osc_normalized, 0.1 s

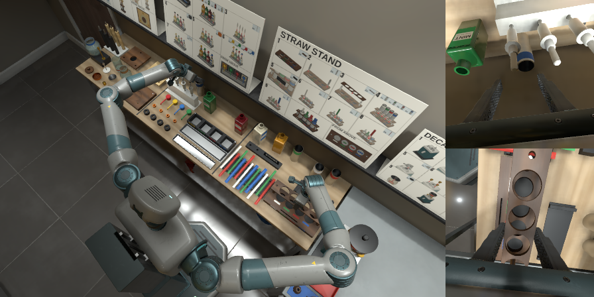R 605 -279 122, 0 0 -100, 99 12 0, 59. L 724 603 193, 58 7 -81, -12 99 0, 74. Base. Camera 72 -335 1488, 30 34 -89, 73 -69 -2

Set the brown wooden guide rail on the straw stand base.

[0.000, 0.000, 0.000, 0.000, 0.000, 0.000, 0.23, 0.000, 0.000, 0.000, 0.000, 0.000, 0.000, -0.16, 0.000, 0.000, 0.000]
